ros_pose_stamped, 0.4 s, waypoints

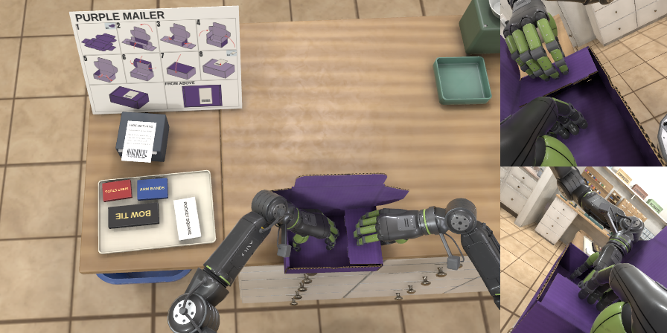R 460 -59 974, 0 38 -92, 4 92 38, 50, tips 15 15 125, 21 79 125, 4 81 126, -12 77 122, -28 79 109. L 470 78 919, -23 -5 -97, -5 100 -4, 62, tips 15 -8 125, 21 -85 126, 4 -86 125, -13 -86 121, -28 -88 109. Base. Camera 157 265 2286, 37 -3 -93, -7 -100 0
right_pose: {position: {x: 0.4600, y: -0.0585, z: 0.9741}, orientation: {x: -0.018, y: -0.981, z: -0.195, w: 0.003}}
right_gripper: {position: 0.0496}
right_thumb: {thumb_x: 0.0149, thumb_y: 0.0150, thumb_z: 0.1246}
right_index: {index_x: 0.0210, index_y: 0.0786, index_z: 0.1254}
right_middle: {middle_x: 0.0040, middle_y: 0.0806, middle_z: 0.1256}
right_ring: {ring_x: -0.0123, ring_y: 0.0772, ring_z: 0.1219}
right_little: {little_x: -0.0275, little_y: 0.0794, little_z: 0.1092}
left_pose: {position: {x: 0.4704, y: 0.0779, z: 0.9192}, orientation: {x: 0.022, y: -0.993, z: 0.021, w: 0.117}}
left_gripper: {position: 0.0621}
left_thumb: {thumb_x: 0.0151, thumb_y: -0.0084, thumb_z: 0.1247}
left_index: {index_x: 0.0213, index_y: -0.0854, index_z: 0.1257}
left_middle: {middle_x: 0.0037, middle_y: -0.0856, middle_z: 0.1252}
left_ring: {ring_x: -0.0126, ring_y: -0.0862, ring_z: 0.1215}
left_little: {little_x: -0.0276, little_y: -0.0881, little_z: 0.1090}
base: {forward: 0.0000, left: 0.0000, turn_left: 0.000}

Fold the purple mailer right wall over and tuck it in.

right_pose: {position: {x: 0.4607, y: -0.0563, z: 0.9492}, orientation: {x: -0.020, y: -0.997, z: -0.074, w: 0.005}}
right_gripper: {position: 0.0282}
right_thumb: {thumb_x: 0.0154, thumb_y: 0.0219, thumb_z: 0.1239}
right_index: {index_x: 0.0210, index_y: 0.0752, index_z: 0.1252}
right_middle: {middle_x: 0.0040, middle_y: 0.0754, middle_z: 0.1248}
right_ring: {ring_x: -0.0123, ring_y: 0.0719, ring_z: 0.1219}
right_little: {little_x: -0.0275, little_y: 0.0747, little_z: 0.1092}
left_pose: {position: {x: 0.4679, y: 0.0792, z: 0.9055}, orientation: {x: 0.021, y: -0.992, z: 0.022, w: 0.123}}
left_gripper: {position: 0.0587}
left_thumb: {thumb_x: 0.0102, thumb_y: -0.0124, thumb_z: 0.1237}
left_index: {index_x: 0.0213, index_y: -0.0856, index_z: 0.1257}
left_middle: {middle_x: 0.0036, middle_y: -0.0868, middle_z: 0.1264}
left_ring: {ring_x: -0.0126, ring_y: -0.0858, ring_z: 0.1215}
base: {forward: -0.0001, left: 0.0000, turn_left: 0.000}
